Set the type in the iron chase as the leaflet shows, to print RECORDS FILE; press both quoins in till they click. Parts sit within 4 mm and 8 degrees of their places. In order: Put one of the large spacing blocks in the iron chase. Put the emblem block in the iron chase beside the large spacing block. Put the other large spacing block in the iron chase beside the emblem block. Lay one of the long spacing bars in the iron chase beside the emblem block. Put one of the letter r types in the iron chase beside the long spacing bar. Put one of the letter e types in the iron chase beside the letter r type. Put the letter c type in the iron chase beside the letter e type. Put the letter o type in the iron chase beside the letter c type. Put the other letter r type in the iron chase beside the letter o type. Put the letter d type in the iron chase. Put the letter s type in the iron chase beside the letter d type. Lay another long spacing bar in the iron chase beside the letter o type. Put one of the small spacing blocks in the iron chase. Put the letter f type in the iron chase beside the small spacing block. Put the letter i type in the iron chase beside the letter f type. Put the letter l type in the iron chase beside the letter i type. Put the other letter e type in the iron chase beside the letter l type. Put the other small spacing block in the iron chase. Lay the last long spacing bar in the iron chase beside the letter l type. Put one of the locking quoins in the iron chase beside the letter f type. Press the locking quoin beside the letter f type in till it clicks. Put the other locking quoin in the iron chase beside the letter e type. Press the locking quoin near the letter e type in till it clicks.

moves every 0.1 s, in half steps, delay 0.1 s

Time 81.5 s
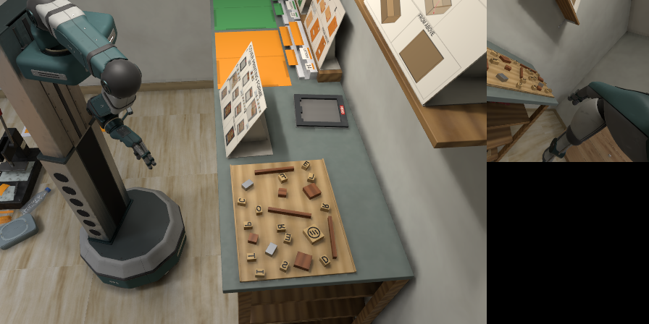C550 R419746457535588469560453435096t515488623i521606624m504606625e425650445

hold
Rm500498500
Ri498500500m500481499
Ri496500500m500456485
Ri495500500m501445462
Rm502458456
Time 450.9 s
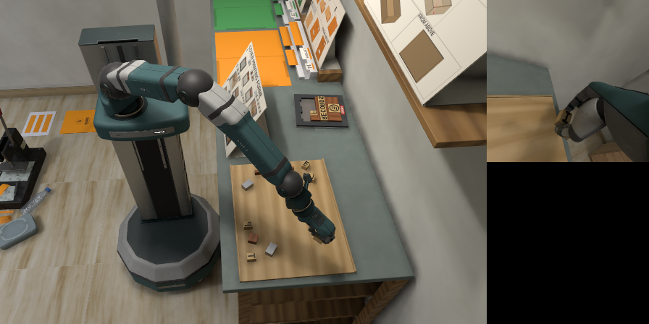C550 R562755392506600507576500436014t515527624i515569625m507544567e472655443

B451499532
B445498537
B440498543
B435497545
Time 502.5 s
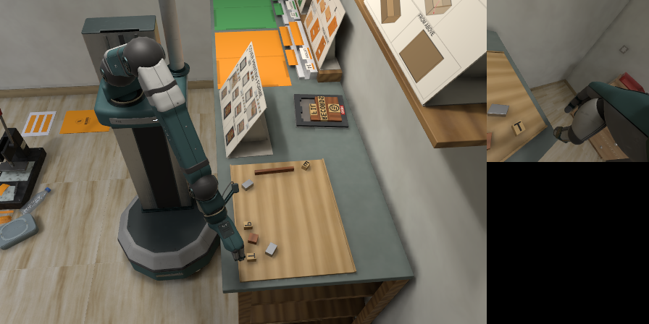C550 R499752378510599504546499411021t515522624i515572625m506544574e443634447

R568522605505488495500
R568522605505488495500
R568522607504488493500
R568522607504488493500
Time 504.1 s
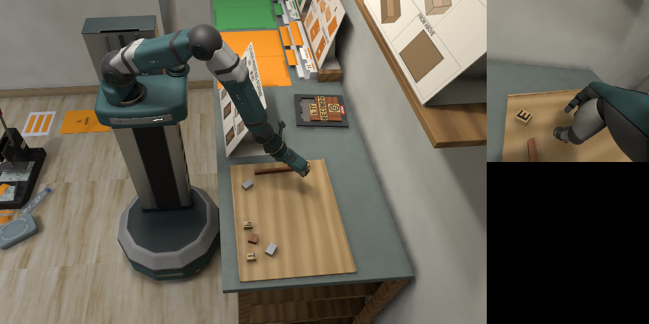C550 R556772468521594526577501436021t515522624i515572625m506544574e477648482

R534538558503494495500
R517526529
hold
R500500502500500500500
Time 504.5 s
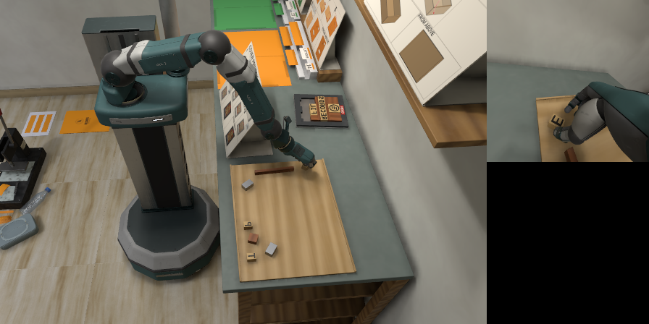C550 R564778481522593530580500440021t515522624i515572625m506544574e482656488

hold
hold
hold
hold
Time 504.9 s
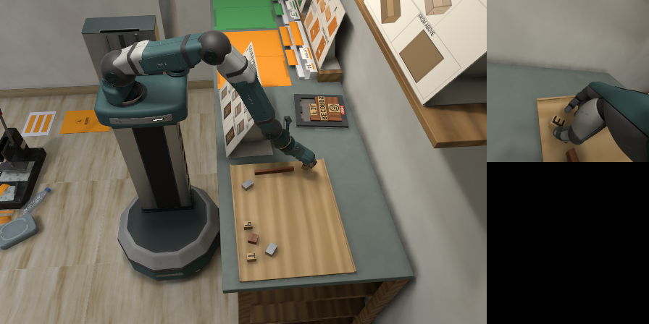C550 R564779481522593530580500440021t515522624i515572625m506544574e482656488

R501510504
R503522505502500500500
R506526507
R506522507501500498500
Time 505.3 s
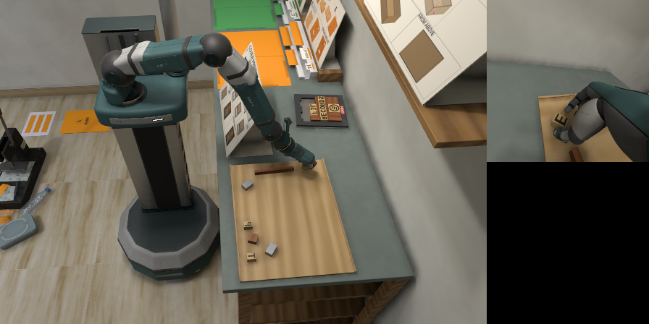C550 R565782482522593531580501440021t515522624i515572625m506544574e483658488

R501514504
R500504502
R500500500
hold
Rt500504500i500496500
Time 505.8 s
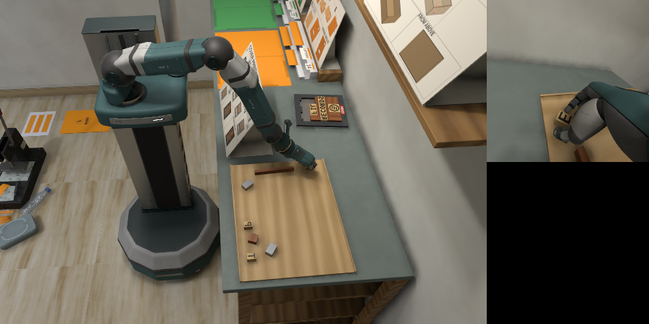C550 R565784483523592531580500440021t515522624i515572625m506544574e484661489

hold
Rt500504500i500496500
Rt500504500i500495500
Rt500504500
Rt500504500i500495500
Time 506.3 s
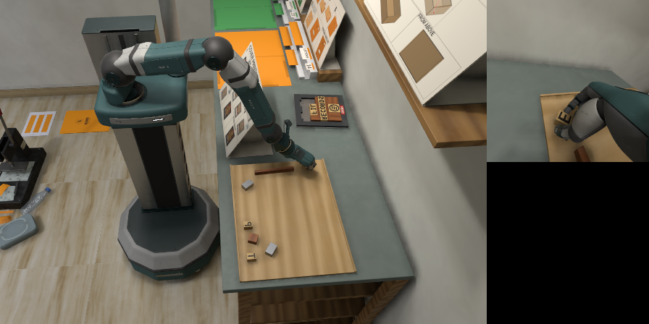C550 R565784483523592531580500440014t515527624i515567625m506544574e484661489

Rt500504500i500495500
Rt500504500i500495500
Rt500502499i500497499m500500499
Rt500504498i500495498m500500497
hold
Rt500507499i501494499m500500497
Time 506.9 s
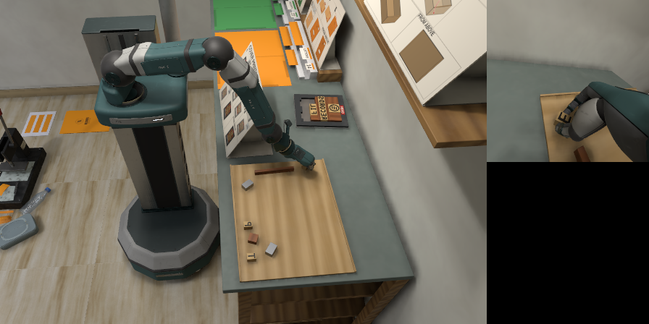C550 R565784483523592531580500440009t515529624i515563625m506544573e484661489

Rm500500497
Rm500500497
hold
R500496500m500500497
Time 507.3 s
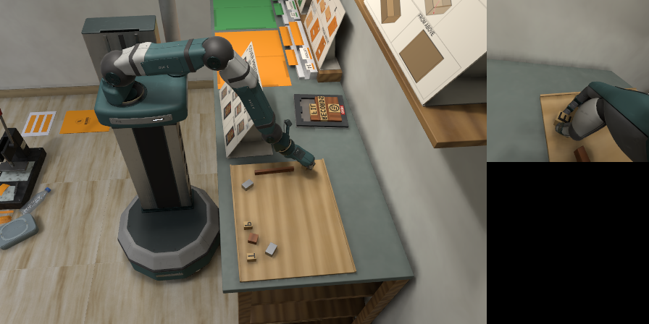C550 R565784483523592531580500440009t515530624i516563626m506544569e484661489

R500470500
R501446494
R500458465500506500500
R500484436500510500500
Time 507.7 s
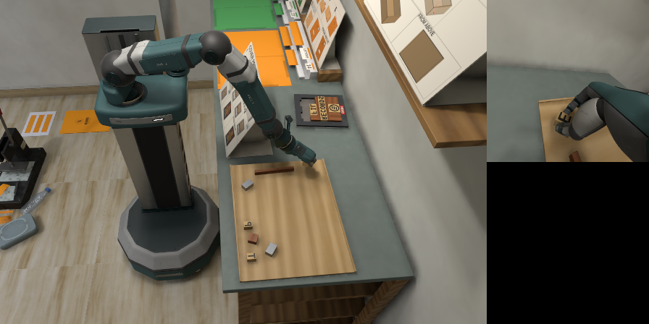C550 R565777482524592531580500440009t515530624i516563626m506544567e482656489

R498500420500514500500
R499504424500512500500
R499520453500508500500
R497538480
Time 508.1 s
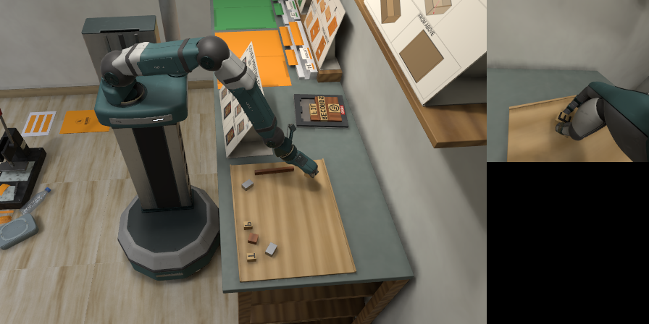C550 R565777466526592529574500433009t515530624i516563626m506544567e480656482

R499540494
R500528498496496501500
R502512501486482509500
R505500503475466518500
